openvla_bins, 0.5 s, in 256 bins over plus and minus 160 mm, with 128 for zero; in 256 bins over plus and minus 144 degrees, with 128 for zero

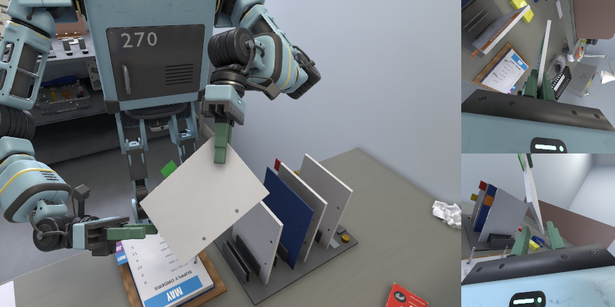R -166 151 565, 96 -9 -26, -27 -9 -96, 35. L -17 8 538, -9 99 -9, -27 -11 -96, 7. Base. Camera 1385, 7 -79 -61

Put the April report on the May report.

140 127 124 127 128 128 81 128 128 128 128 128 128 0 128 128 128
